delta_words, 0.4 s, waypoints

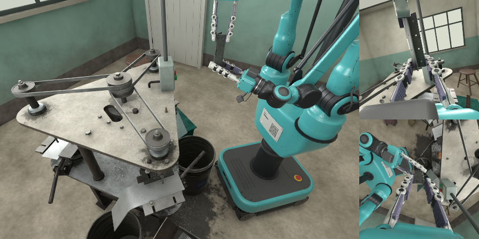R 140 251 693, 0 100 0, -97 0 23, 33. L 138 366 707, -84 -26 48, 50 0 87, 31. Camera 1458, 0 68 73, 100 0 0

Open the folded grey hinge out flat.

R left 3 up 1 near 4 cw 17 open 12 L right 1 tipaway 0 close 10
